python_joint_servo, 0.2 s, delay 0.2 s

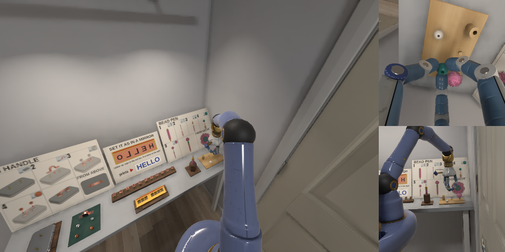R joints 14 39 0 83 0 57 -18, 581 -131 98, 2 0 -100, 100 6 2, 12, tips 0 -14 146, 12 7 146, -13 7 146. Torso joints 537. Base. Camera 27 135 729, 80 -14 -58, -18 -98 0
arm.servo_j([0.252, 0.674, 0.008, 1.451, -0.003, 1.001, -0.309])
arm.gripper.move(0.012)
arm.move_thumb(0.000, -0.014, 0.146)
arm.move_index(0.012, 0.007, 0.146)
arm.move_middle(-0.013, 0.007, 0.146)
torso.move(0.537)
base.move(0.000, 0.000, 0.000)

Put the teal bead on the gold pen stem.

arm.servo_j([0.143, 0.512, 0.020, 1.525, -0.010, 1.093, -0.188])
arm.gripper.move(0.000)
arm.move_thumb(0.000, -0.006, 0.142)
arm.move_index(0.003, 0.002, 0.141)
arm.move_middle(-0.004, 0.002, 0.141)
